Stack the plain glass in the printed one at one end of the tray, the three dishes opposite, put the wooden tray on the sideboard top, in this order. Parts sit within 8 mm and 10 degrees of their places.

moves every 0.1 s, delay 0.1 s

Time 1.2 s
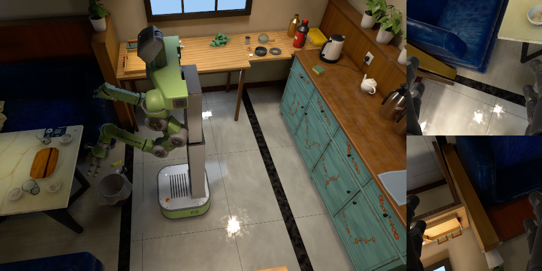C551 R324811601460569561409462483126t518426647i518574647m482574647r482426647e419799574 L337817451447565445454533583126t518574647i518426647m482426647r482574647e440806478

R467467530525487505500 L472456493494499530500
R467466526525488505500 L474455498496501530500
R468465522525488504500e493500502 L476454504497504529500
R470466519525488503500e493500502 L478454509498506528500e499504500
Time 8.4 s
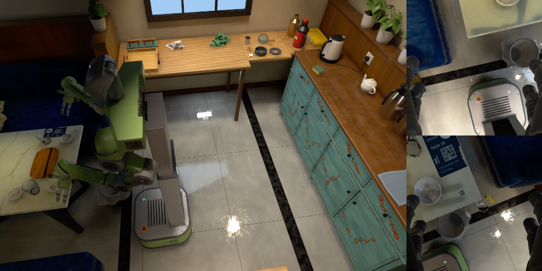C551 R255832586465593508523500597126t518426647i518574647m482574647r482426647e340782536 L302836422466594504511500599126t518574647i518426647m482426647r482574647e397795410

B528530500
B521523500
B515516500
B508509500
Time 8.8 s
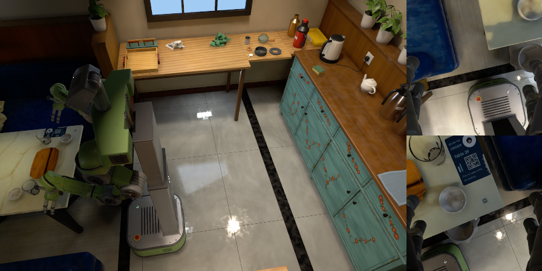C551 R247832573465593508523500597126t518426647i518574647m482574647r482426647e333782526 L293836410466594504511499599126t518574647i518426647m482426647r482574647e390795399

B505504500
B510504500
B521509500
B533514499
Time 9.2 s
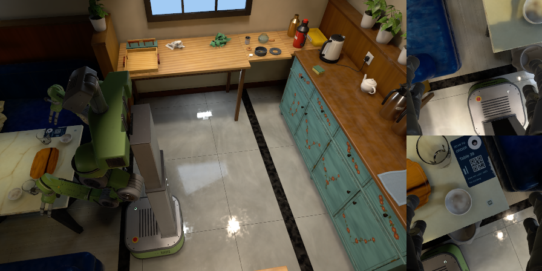C551 R244832571464593508523501597126t518426647i518574647m482574647r482426647e327782521 L291835407465594504511500599126t518574647i518426647m482426647r482574647e384795394

B542517499
B548520499
B549521499
B547519498
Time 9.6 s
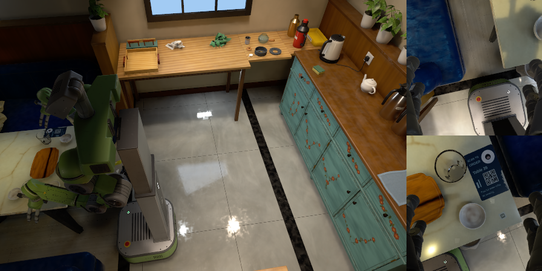C551 R226832559465593508523500597126t518426647i518574647m482574647r482426647e309782510 L271837395466594504511500599126t518574647i518426647m482426647r482574647e365795383

B542517499
B533513499
B523509499
B511504499
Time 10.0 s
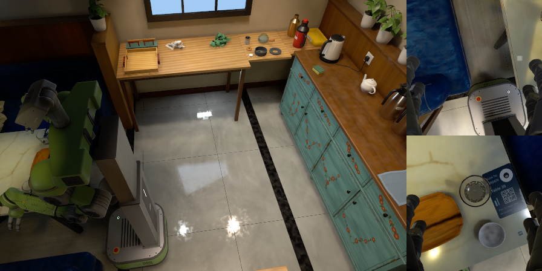C551 R211833551465593508524500597126t518426647i518574647m482574647r482426647e298782503 L257837387466594504512500599126t518574647i518426647m482426647r482574647e354795376

hold
hold
hold
hold
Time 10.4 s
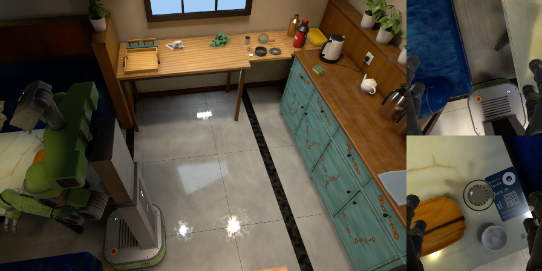C551 R210832551465593508524500597126t518426647i518574647m482574647r482426647e295782502 L255836387466594504512500599126t518574647i518426647m482426647r482574647e351795375

hold
hold
hold
hold
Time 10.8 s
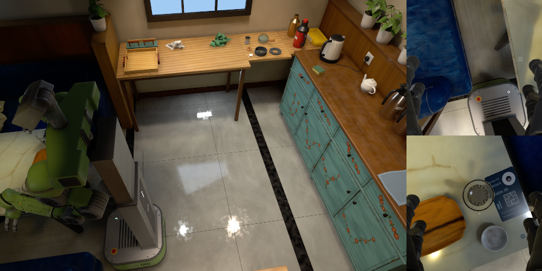C551 R209833550465593508524500597126t518426647i518574647m482574647r482426647e295782502 L254837386466594504512500599126t518574647i518426647m482426647r482574647e351795375

hold
R502500500 L502500500
R501505499e499506500 L501506499e499507500
R500514498e499515500 L500515499e499515500
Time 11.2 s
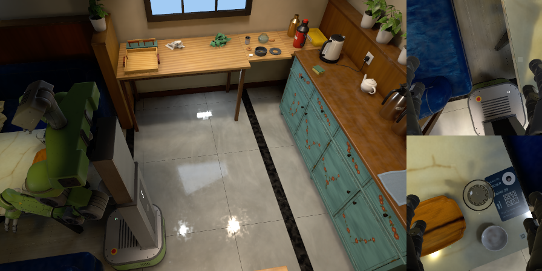C551 R210833551465593508524500597126t518426647i518574647m482574647r482426647e295783502 L255837387466594504512500599126t518574647i518426647m482426647r482574647e351796375

R500521498e499521500 L500522499e499521500
R500523499e500522500 L501524499e500522500
R501522500e500522500 L502523499e500522500
R502519500e500521500 L502520499e499521500
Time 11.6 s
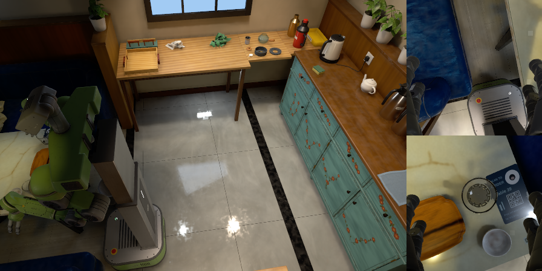C551 R209843550465593508524500597126t518426647i518574647m482574647r482426647e295792502 L254846387466594504512500599126t518574647i518426647m482426647r482574647e351806375

R502511499e499517500 L501512499e498517500
hold
R501499499
hold
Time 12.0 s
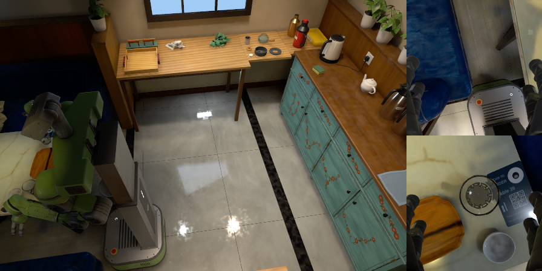C551 R209847551465593508524500597126t518426647i518574647m482574647r482426647e295797502 L254851386466594504512500599126t518574647i518426647m482426647r482574647e351810375

hold
hold
R503500487500499500500t500504500i500496500m500496500r500504500
R505501473500498500500t500510500i500490500m500490500r500510500
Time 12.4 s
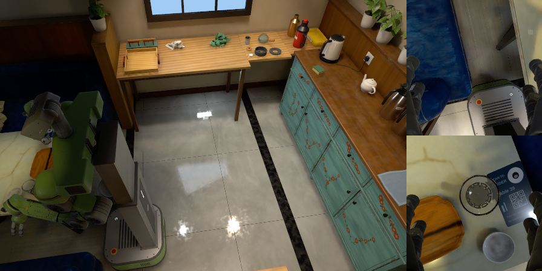C551 R210847549465593508523500597126t518427647i518573647m482573647r482427647e296797501 L254851387466594504512500599126t518574647i518426647m482426647r482574647e351810375

R508503460500496499500t500512500i500488500m500488500r500511500
R509504451500495499500t500510500i500489500m500489500r500511500
R509504447500495499500t500507500i500489500m500489500r500511500
R509504446500495499500t500505500i500496500m500496500r500504500
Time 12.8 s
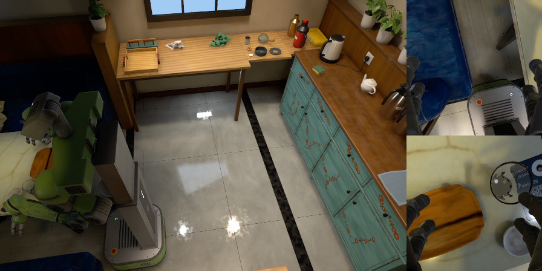C551 R213849529465594507517499599101t518441647i518558647m482558647r482442647e303801490 L255851386466594504512500599126t518574647i518426647m482426647r482574647e351810375

R509505446499495499500t500505500i500496500m500496500r500504500 L501500500
R510505447499494499500t500498500i500495500m500495500r500505500
R510505447499494499500t500509501i500477499m500477499r500523499
R509505447499495499500t500501500i500499500m500499500r500501500
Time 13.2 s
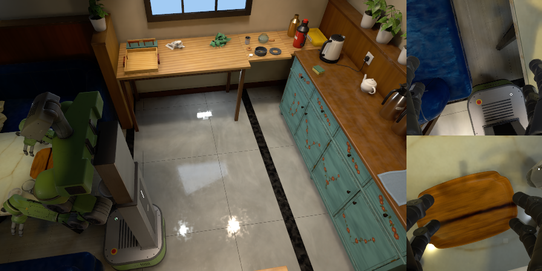C551 R217851506466594504509499600088t518445647i518548647m482548647r482451647e311804481 L254851386466594504512500599126t518574647i518426647m482426647r482574647e350810375

R509505446499495499500t500508500i500494500m500494500r500506500
R509505446500495499500t500498499i500511500m500511500r500490500
R510505447500495499500
R510505448499494499500e510505489
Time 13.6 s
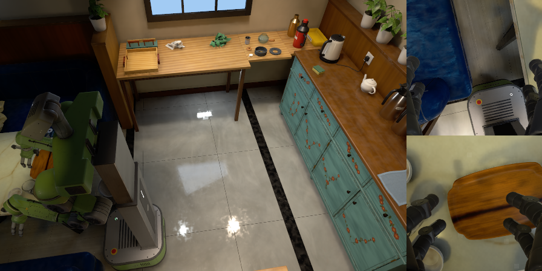C551 R220853486467594502503499600084t518449647i518549647m482549647r482451647e316805476 L255851386466594504512500599126t518574647i518426647m482426647r482574647e350810375

R509504448499494500500
R509505448499495499500
R508504452499496499500
R508505458499496499500
